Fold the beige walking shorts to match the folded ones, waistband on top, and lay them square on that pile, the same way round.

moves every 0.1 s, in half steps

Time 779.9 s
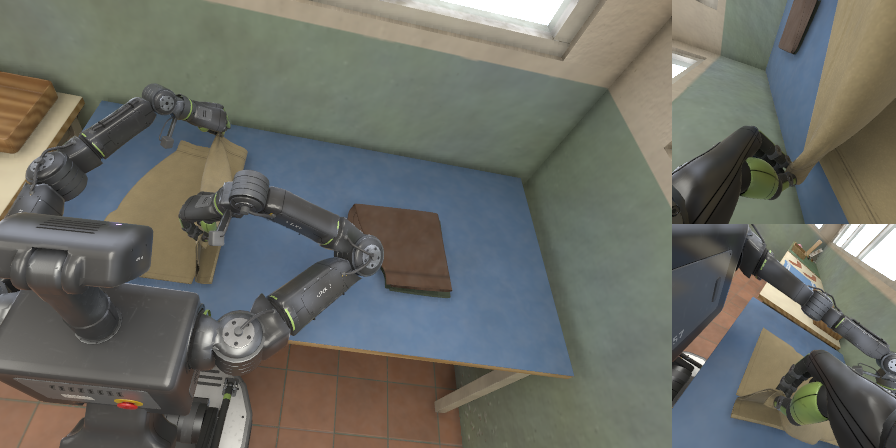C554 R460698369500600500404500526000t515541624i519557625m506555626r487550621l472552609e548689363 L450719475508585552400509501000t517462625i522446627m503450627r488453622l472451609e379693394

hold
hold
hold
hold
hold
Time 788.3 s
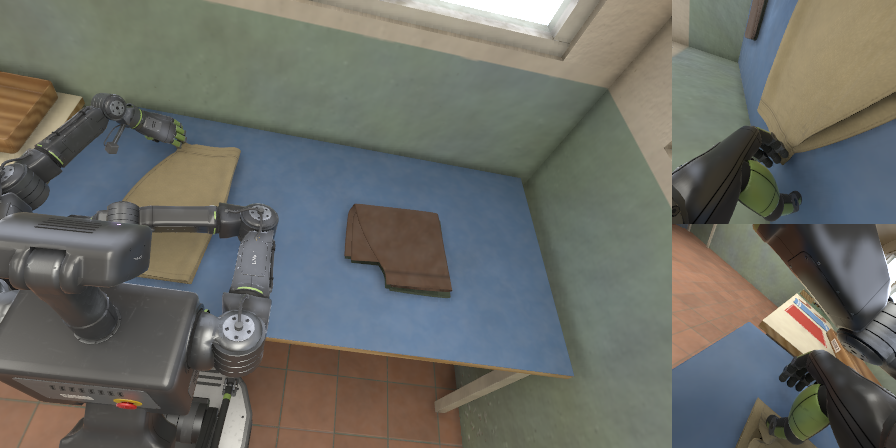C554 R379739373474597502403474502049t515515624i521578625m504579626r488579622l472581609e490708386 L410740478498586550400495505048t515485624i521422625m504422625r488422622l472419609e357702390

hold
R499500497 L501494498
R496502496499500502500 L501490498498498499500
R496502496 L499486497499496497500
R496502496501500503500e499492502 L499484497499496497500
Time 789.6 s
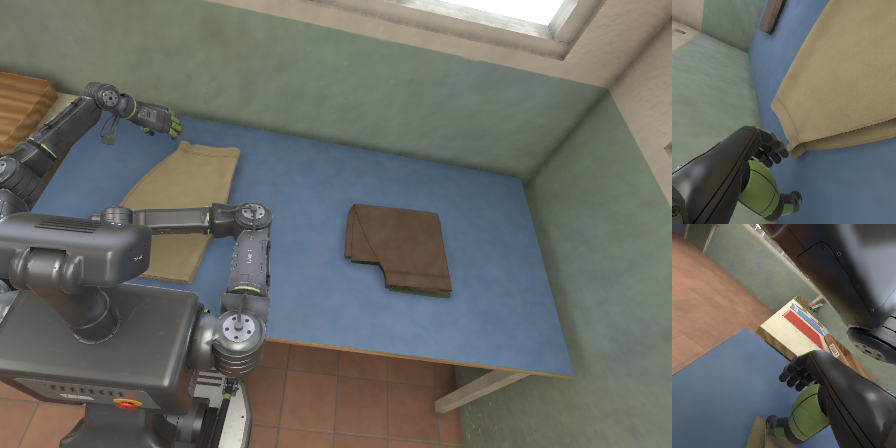C554 R373740372469595501405469502049t515515624i521578625m504579626r488579622l472581609e486707386 L408731477496589545400498495048t515485624i521422625m504422625r488422622l472419609e355698390

R494486499501500503500e494478504 L496480498496492498500
R496476500e497468505 L496480498496494498500
R497472501e496470504 L497482496499496497500
R500472500 L497484496499496497500
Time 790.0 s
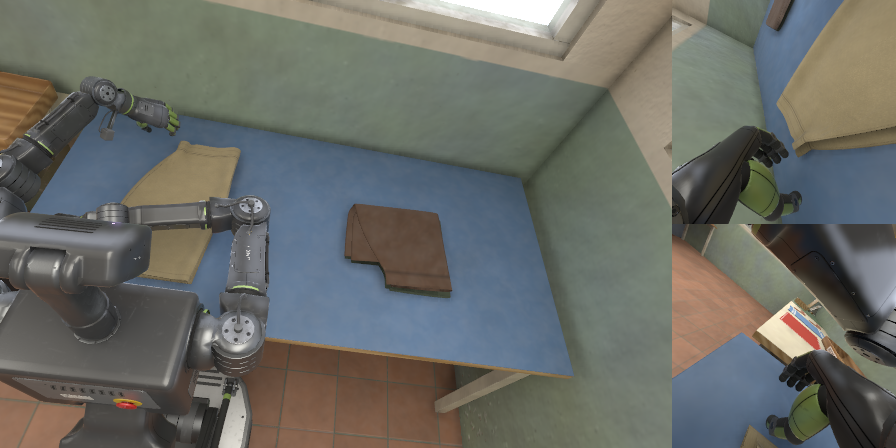C554 R372736372468595501405468502049t515515624i521578625m504579626r488579622l472581609e485702387 L407727477496590543400500490048t515485624i521422625m504422625r488422622l472419609e355696390

R500470500 L499486497498496499500
R498472499e496468503 L502488496498496499500
R500482500 L502494496
hold
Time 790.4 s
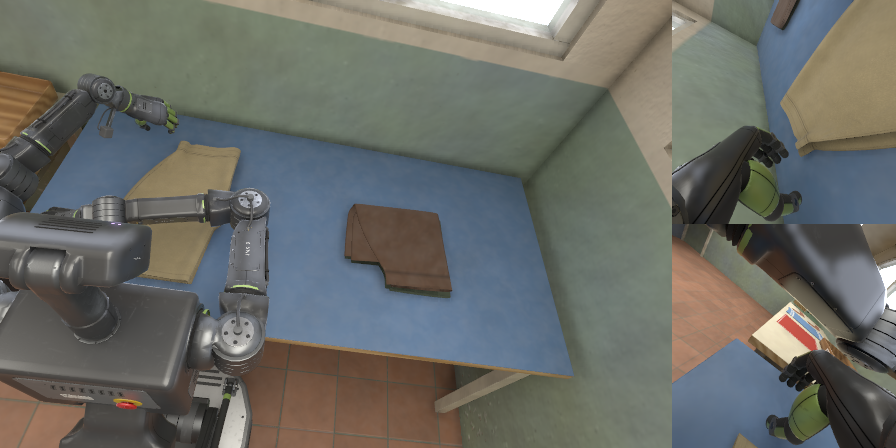C554 R371731372468595501405468501049t515515624i521578625m504579626r488579622l472581609e484696388 L406726477495591542401501488048t515485624i521422625m504422625r488422622l472419609e354695390

hold
hold
R514494503501504498500t500501500m500499500r500497500l500497500 L504496497498498499500r500503500l501503500
R527490509500508496500t500509499i500496499m500497499 L504496497496496498500t501490500i500505500m500502500
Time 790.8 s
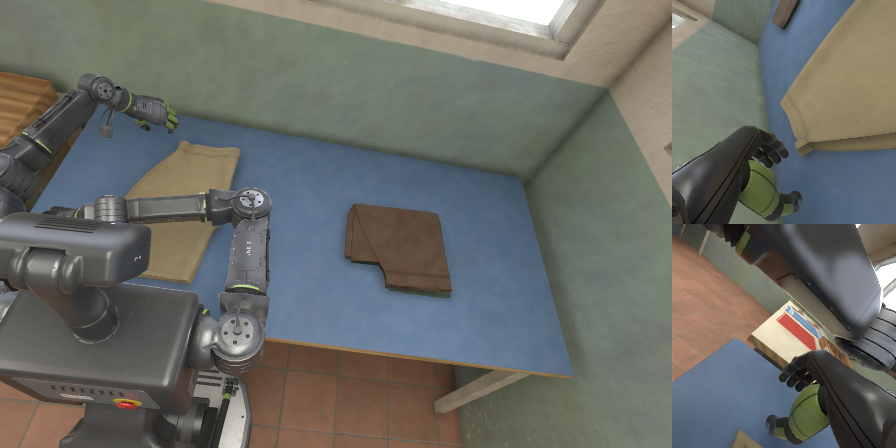C554 R373731373469595502405469503048t515516624i521578625m504578625r488577622l472579609e485696388 L406726476495591541401501487048t515485624i521422625m504422625r488423622l472421609e355695390

R538486514499510493500t500503500i500497500m500497500 L503494499495492497500t500497500i500503500m500503500
R544484515497510492500t501512498i500494499m500496499 L501494498493490496500t501487498i500507499m500504499
R550480520497512492500t500499500i500501500m501500500 L502494496491490496500t500502500i501500500m500501500
R556478526496516489500t500497500i500501500m501500500 L504494497489488495500i500499500
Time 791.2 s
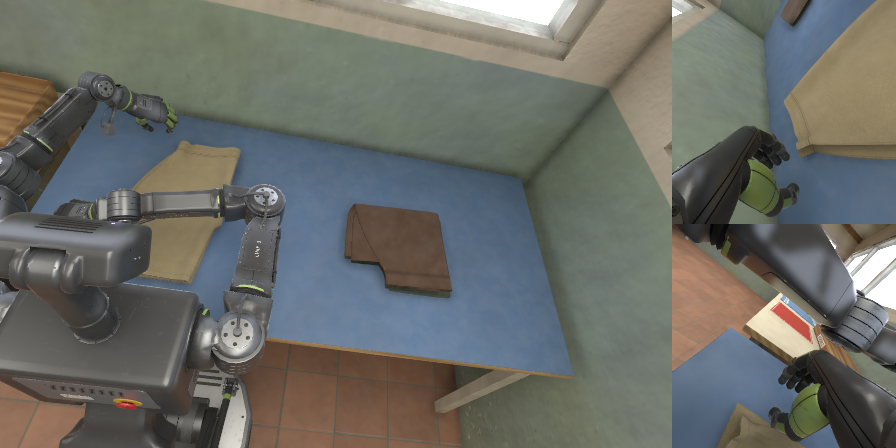C554 R383727378475597503404475513037t516523623i521574625m504575625r488576622l472578609e493691388 L406725476496594535402503479036t516477624i521427625m504425625r488424622l473422609e356694390

R563478531497518487500t499494501i500502501m500501501 L504494500487486494500
R568478534495518487500 L505494498487484494500
R572478540496520485500 L508494497487482494500
R574480545496522485500 L508496497486482493500
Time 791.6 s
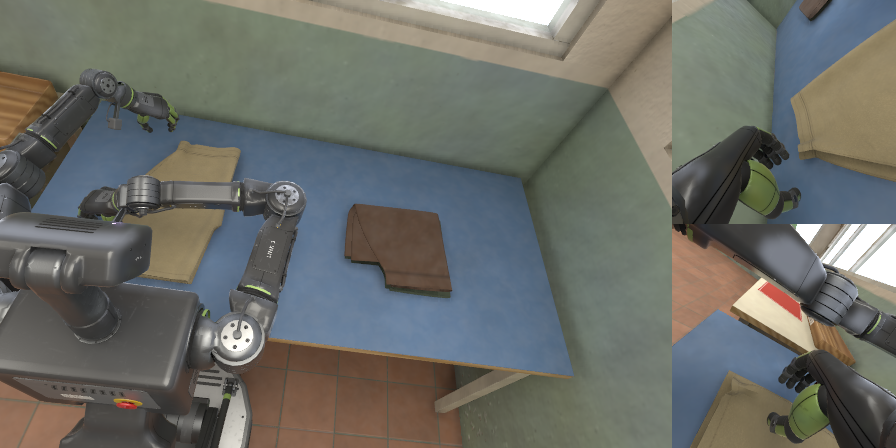C554 R399723386486599503405485528043t515518624i521575625m504576626r488576622l472578609e504685386 L407725476497597524406505467041t515481624i521425625m504425625r488424622l473422609e358693391

R572482549496522485500 L507496499484482492500
R571484551495522484500 L508496497484482492500
R568490552495522484500 L510496498486482493500
R566494555495522487500 L510496498486482493500
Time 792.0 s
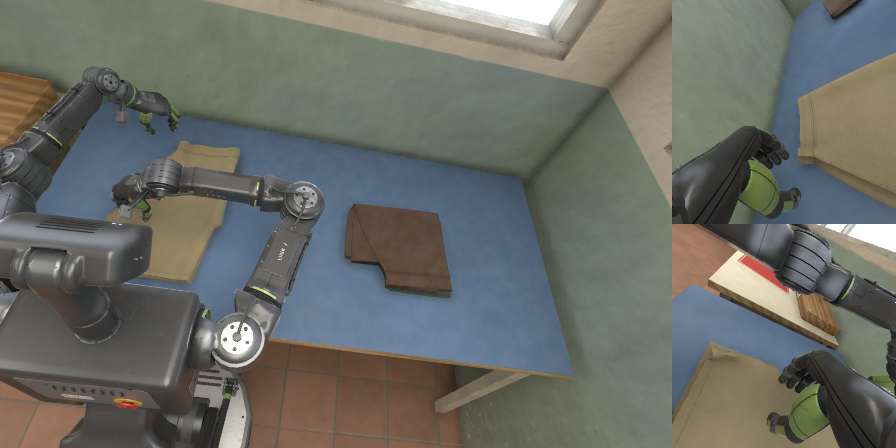C554 R415721398497600500410497544043t515518624i521575625m504576626r488576622l472578609e513680383 L409725476500599512412506454041t515481624i521425625m504425625r488424622l473422609e362692392

R567496558496526494500 L510496498486482493500
R568498561497528501500 L510496498486480493500
R569502563497528505500 L511496496486480493500
R568502565499528506500 L511498496486482493500
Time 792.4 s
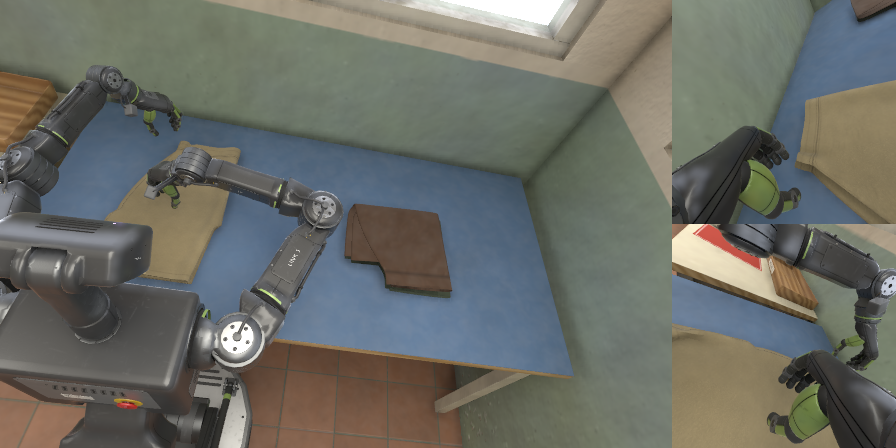C554 R430721412496600498422498562043t515518624i521575625m504576626r488576622l472578609e524681379 L412724475505600500420504441041t515481624i521425625m504425625r488424622l473422609e365691393

R568502570499530506500 L509500495490482493500
R564504574497530505500 L512500495494484495500
R561504575497530505500 L511502496496484498500
R557504575497528505500 L515504496499482497500
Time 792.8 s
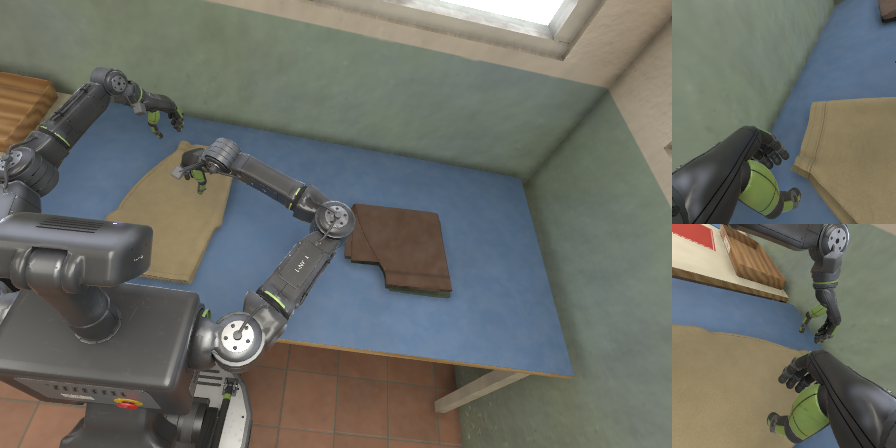C554 R444722428491600498438496578043t515518624i521575625m504576626r488576622l472578609e531683376 L414725475508600497428504430041t515481624i521425625m504425625r488424622l473422609e365691393

R549506576497528505500 L516508495499482497500e487504498
R544508578497530505500 L516510495499482497500e488502496
R537508579498530504500 L518510495499482497500
R529508577500528504500 L519514494499484497500
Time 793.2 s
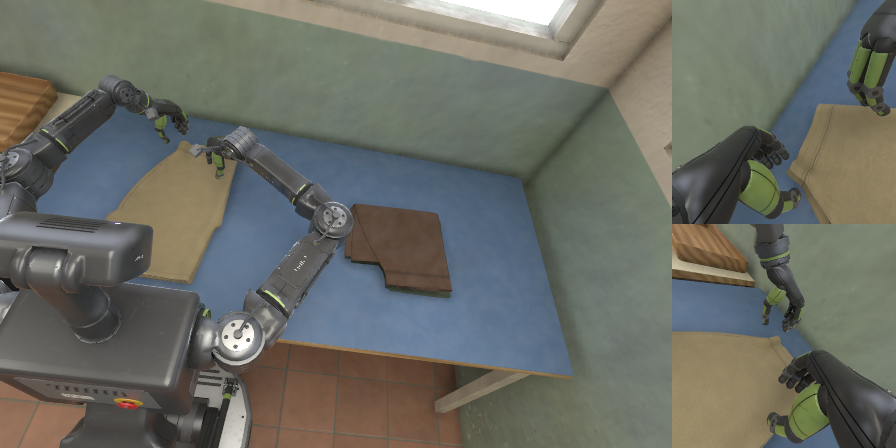C554 R453724446486599498457496590043t515518624i521575625m504576626r488576622l472578609e530685376 L418728474511599497439504421041t515481624i521425625m504425625r488424622l473422609e362692392

R521514575501524503500 L521514495499484497500
R516518571500520500500 L521514495499484497500
R514520563501518498500 L521514495498488499500
R510522556503516499500 L515512496498488499500
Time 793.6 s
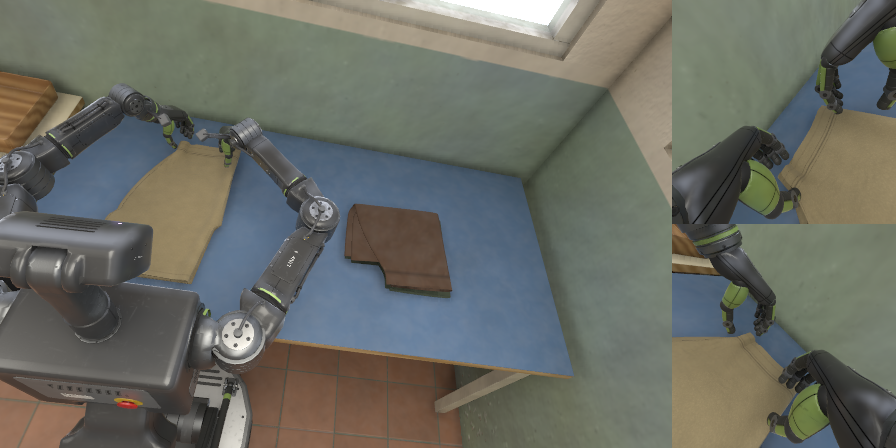C554 R457729462485599499471496596043t515518624i521575625m504576626r488576622l472578609e523687380 L423731474513599497448504415041t515481624i521425625m504425625r488424622l473422609e362694392

R508522551503514499500 L515510496500490500500
R506518543503512499500 L513508495501492498500
R503514535502510501500 L511506496499492497500
R502510528500508500500 L506504496500492500500
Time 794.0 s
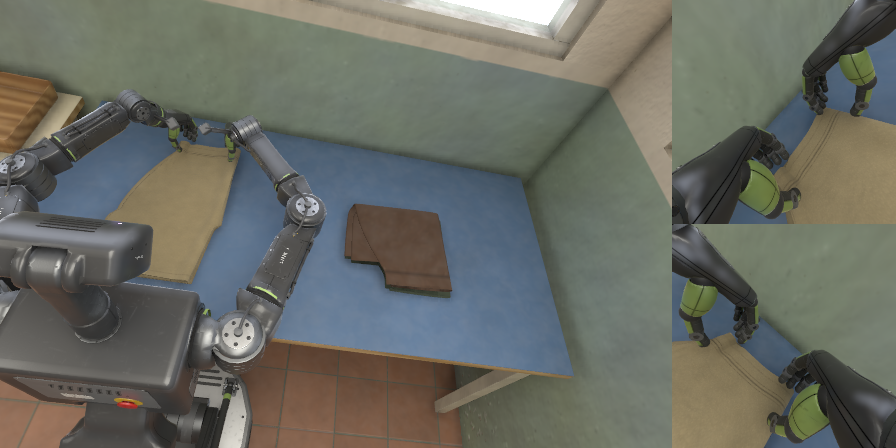C554 R458733471485599501479496598043t515518624i521575625m504576626r488576622l472578609e516690384 L425734473514599497454504411041t515481624i521425625m504425625r488424622l473422609e363695392

R502504514 L504500496500496500500
R499500502
R499498497
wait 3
L498498499
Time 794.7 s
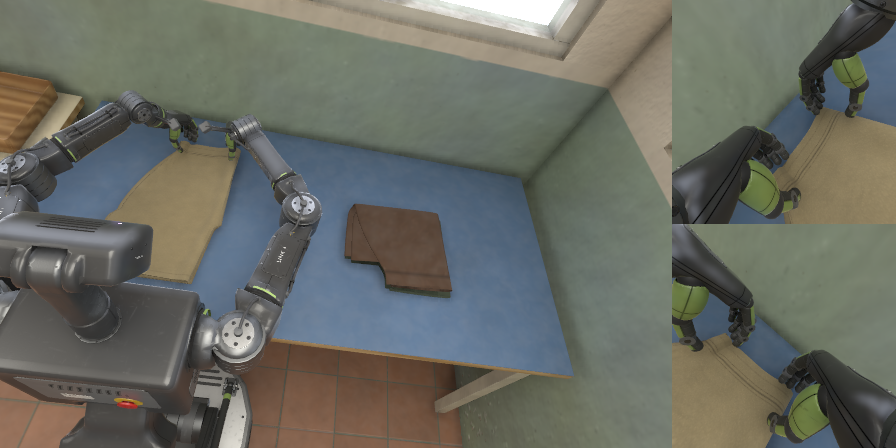C554 R458734473485599501480496598043t515518624i521575625m504576626r488576622l472578609e513690384 L426734473514599497455504411041t515481624i521425625m504425625r488424622l473422609e363695392

hold
R499496497 L499498497
hold
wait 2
R499502497 L499502497
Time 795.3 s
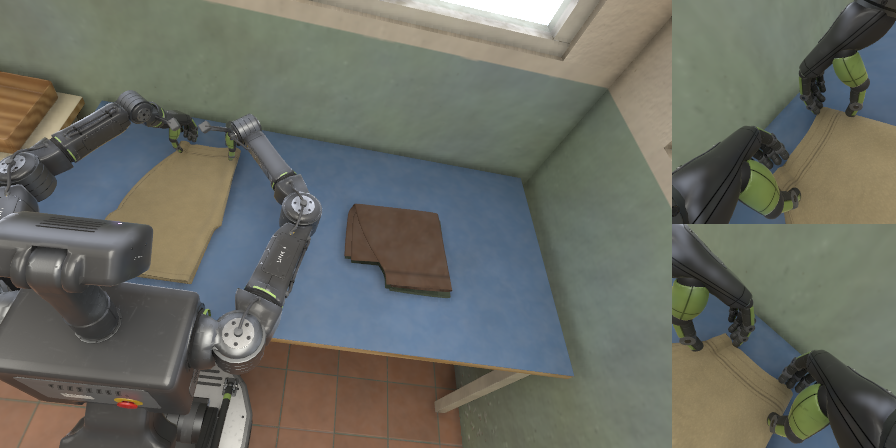C554 R458734473485599501480496598043t515518624i521575625m504576626r488576622l472578609e513690384 L426734473514599497455504411041t515481624i521425625m504425625r488424622l473422609e363695392

R498506499 L499506497
R496510498 L501508498
R496512498 L501510498
R496514498 L499514497
